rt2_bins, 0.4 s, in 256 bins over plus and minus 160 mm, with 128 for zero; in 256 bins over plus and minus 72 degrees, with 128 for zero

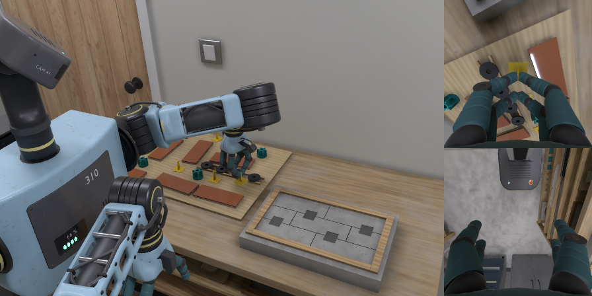R 284 -20 211, 0 0 -100, 0 100 0, 112, tips 19 -66 131, 19 66 131, -19 66 131, -19 -66 131. L 139 567 76, 0 0 -100, -39 -92 0, 0, tips 19 7 130, 19 -7 130, -19 -6 130, -19 5 130. Base. Camera 676 -406 832, -44 73 -52, 88 47 -7

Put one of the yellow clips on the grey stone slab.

0 128 128 128 128 128 128 0 128 128 128 128 128 128 128 128 128 128 128 128 188 109 151 128 127 141 255 128 128 128 128 128 128 128 128 128 128 128 128 128 128 128
